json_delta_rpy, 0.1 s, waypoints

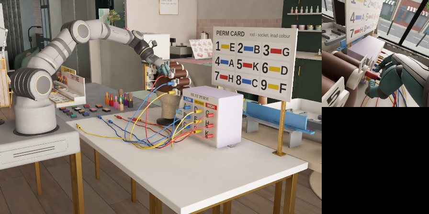R 644 69 241, 47 -1 -88, -3 -100 0, 13, tips 14 21 90, 14 57 92, 5 37 59. Base. Camera -203 -1170 486, 53 81 -25, 83 -55 0

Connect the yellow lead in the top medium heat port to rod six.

{"arm": {"position": {"x": -33.4, "y": 22.1, "z": 10.0}, "rotation": {"roll": -2.1, "pitch": 2.2, "yaw": 11.2}, "grip": 0.15, "thumb": {"thumb_x": 0.3, "thumb_y": 0.2, "thumb_z": 0.1}, "index": {"index_x": -0.4, "index_y": 0.3, "index_z": -0.1}, "middle": {"middle_x": 0.0, "middle_y": 0.1, "middle_z": 1.5}}, "base": {"forward": 0.3, "left": 0.9, "turn_left": 0.0}}
